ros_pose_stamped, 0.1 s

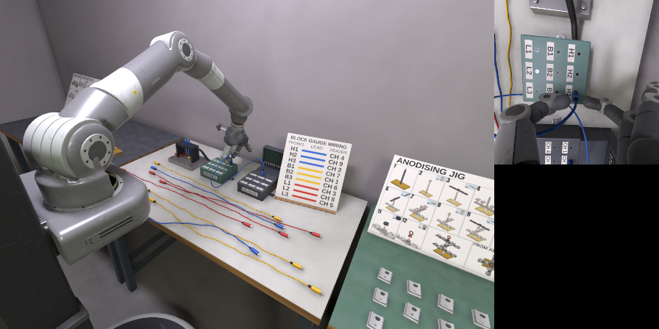R 738 164 82, 3 19 -98, 99 11 5, 19, tips 0 -22 158, 30 122 160, 0 20 159, -30 123 159. Camera -100 -551 667, 70 52 -49, 61 -79 4
pose: {position: {x: 0.7382, y: 0.1641, z: 0.0819}, orientation: {x: -0.662, y: -0.743, z: -0.082, w: 0.056}}
gripper: {position: 0.0193}
thumb: {thumb_x: 0.0000, thumb_y: -0.0223, thumb_z: 0.1578}
index: {index_x: 0.0303, index_y: 0.1215, index_z: 0.1599}
middle: {middle_x: 0.0000, middle_y: 0.0203, middle_z: 0.1594}
ring: {ring_x: -0.0303, ring_y: 0.1227, ring_z: 0.1589}

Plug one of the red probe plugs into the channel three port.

pose: {position: {x: 0.7373, y: 0.1643, z: 0.1037}, orientation: {x: -0.662, y: -0.743, z: -0.081, w: 0.055}}
gripper: {position: 0.0220}
thumb: {thumb_x: 0.0000, thumb_y: -0.0238, thumb_z: 0.1575}
index: {index_x: 0.0303, index_y: 0.1255, index_z: 0.1559}
middle: {middle_x: 0.0000, middle_y: 0.0213, middle_z: 0.1604}
ring: {ring_x: -0.0303, ring_y: 0.1246, ring_z: 0.1568}
